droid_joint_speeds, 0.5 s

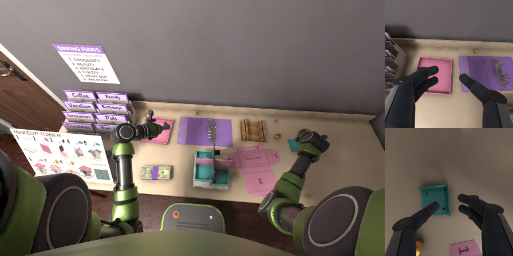R joints 37 9 84 14 -49 125, 505 -574 66, 2 -40 -91, -100 -6 0, 35, tips 0 -27 145, 12 26 147, -12 26 147. L joints 12 -12 121 51 -82 61, 521 198 201, 70 -6 -71, -9 -100 0, 39, tips 0 29 145, 12 -28 147, -12 -28 147. Torso joints 697. Base. Camera 100 3 906, 50 4 -87, 7 -100 0

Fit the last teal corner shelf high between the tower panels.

[0.00, 0.00, 0.00, 0.00, 0.00, 0.00, 0.72, 0.000, 0.000, 0.000, 0.000, 0.000, 0.000, 0.000, 0.000, 0.000, 0.00, 0.00, 0.00, 0.00, 0.00, 0.00, 0.69, 0.000, 0.000, 0.000, 0.000, 0.000, 0.000, 0.000, 0.000, 0.000, 0.000, 0.000, 0.000, 0.000]
